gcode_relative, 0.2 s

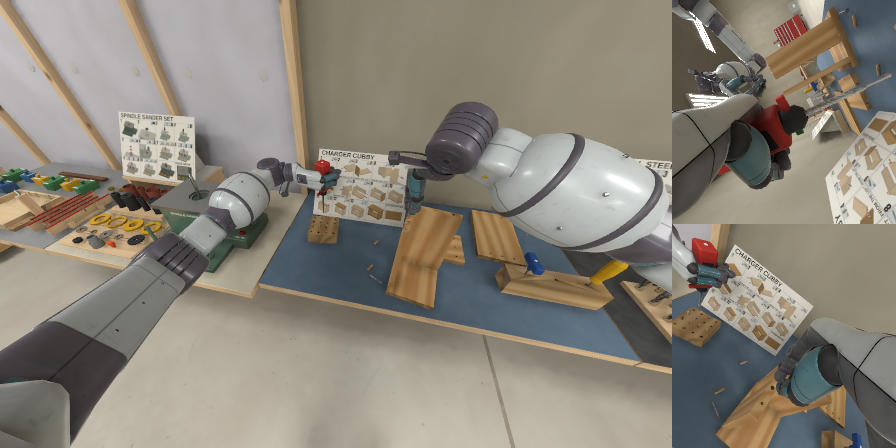R 714 -73 1088, 1 -2 -100, 100 5 1, 0, tips 20 50 152, 30 65 155, 6 63 154. L 935 170 1038, 70 -72 -3, 71 69 -11, 0, tips 13 -55 141, 27 -38 131, 8 -43 97. Base. Head 13 41. Camera 203 19 1442, 74 17 -66, 22 -98 0

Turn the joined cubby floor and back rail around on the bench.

T2 G91 G1 X11.1 Y1.0 Z-28.5
